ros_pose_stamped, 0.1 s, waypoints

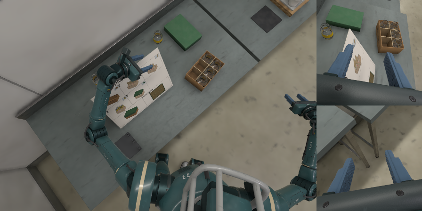R 585 -480 170, 75 14 -65, 21 -98 2, 55. L 556 305 349, 63 -54 -56, -64 -77 2, 55. Base. Camera 202 185 1121, 21 4 -98, 18 -98 0
right_pose: {position: {x: 0.5848, y: -0.4800, z: 0.1702}, orientation: {x: -0.903, y: -0.100, z: -0.416, w: 0.033}}
right_gripper: {position: 0.0545}
left_pose: {position: {x: 0.5564, y: 0.3051, z: 0.3495}, orientation: {x: 0.830, y: -0.298, z: 0.441, w: 0.168}}
left_gripper: {position: 0.0547}
base: {forward: 0.0000, left: 0.0000, turn_left: 0.000}

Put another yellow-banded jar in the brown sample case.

right_pose: {position: {x: 0.5845, y: -0.4801, z: 0.1705}, orientation: {x: -0.903, y: -0.100, z: -0.416, w: 0.033}}
left_pose: {position: {x: 0.5337, y: 0.4078, z: 0.3510}, orientation: {x: 0.838, y: -0.277, z: 0.444, w: 0.152}}
base: {forward: 0.0001, left: 0.0000, turn_left: 0.000}
